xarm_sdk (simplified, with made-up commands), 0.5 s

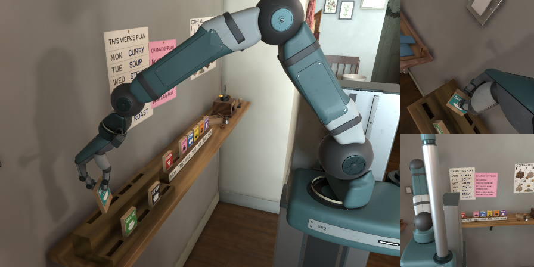R 243 -553 190, -2 12 -99, 27 -96 -12, 8, tips 15 35 124, 21 58 125, 4 59 125. Base. Camera 765 -94 607, -86 -32 -39, -35 94 0
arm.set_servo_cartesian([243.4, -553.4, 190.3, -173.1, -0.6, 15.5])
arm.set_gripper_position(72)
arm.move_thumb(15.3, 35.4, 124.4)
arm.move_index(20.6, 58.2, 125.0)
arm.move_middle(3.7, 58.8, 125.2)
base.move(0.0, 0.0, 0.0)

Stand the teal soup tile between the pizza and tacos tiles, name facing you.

arm.set_servo_cartesian([242.5, -553.2, 190.8, -173.1, -0.7, 15.4])
arm.set_gripper_position(0)
arm.move_thumb(15.8, 42.8, 122.2)
arm.move_index(20.4, 53.1, 123.3)
arm.move_middle(4.7, 55.8, 123.2)
base.move(-140.6, 0.1, -0.1)
